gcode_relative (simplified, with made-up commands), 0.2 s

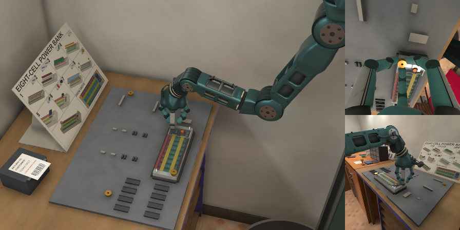R 535 -38 59, 0 0 -100, -96 30 0, 24, tips 0 -20 152, 18 10 152, -18 10 153. Base. Camera 146 1149 1267, 23 -69 -68, -95 -31 0

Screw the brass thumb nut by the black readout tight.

G91 G1 X0.0 Y0.0 Z0.0 A0.0 B0.0 C-4.5 S17.2
M100 (thumb) 0.0 -1.4 -1.4
M100 (index) -0.8 0.3 -1.9
M100 (middle) 0.5 -0.4 -2.8
